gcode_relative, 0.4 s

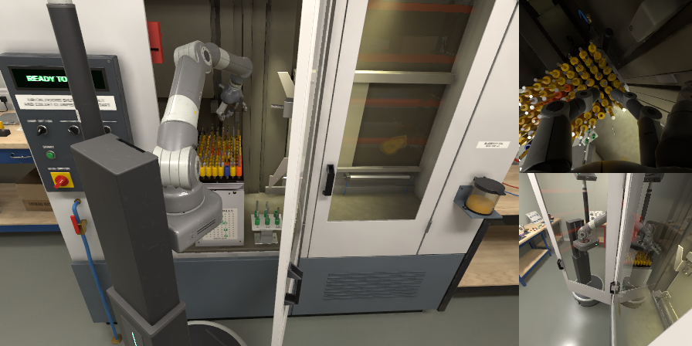R 692 412 1174, 3 39 -92, 100 6 6, 18, tips 0 -22 176, 30 125 157, 0 20 178, -30 124 157. Base. Camera -384 -620 1717, 69 52 -51, 61 -79 3

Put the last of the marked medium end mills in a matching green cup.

G91 G1 X0.3 Y15.1 Z-43.9 A0.3 B0.0 C0.4 S18.1
